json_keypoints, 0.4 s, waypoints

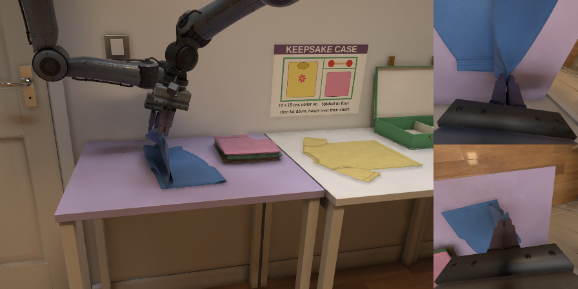R 235 -50 166, -24 12 -96, -86 43 27, 4. L 351 206 88, -24 12 -96, -86 43 27, 9. Base. Camera -261 -843 455, 62 71 -33, 76 -66 1
{"right": {"points": [263.6, -64.1, 282.1, 245.3, -54.9, 163.2, 224.3, -44.2, 169.8]}, "left": {"points": [380.0, 191.0, 203.1, 338.9, 212.1, 91.4, 363.6, 199.7, 83.6]}, "base": [0.0, 0.0, 0.000]}

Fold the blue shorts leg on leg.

{"right": {"points": [237.7, -51.9, 299.9, 217.8, -42.0, 181.5, 199.0, -32.5, 187.5]}, "left": {"points": [365.3, 197.8, 209.5, 325.8, 218.2, 97.1, 350.3, 205.9, 89.9]}, "base": [-0.1, 0.0, 0.001]}
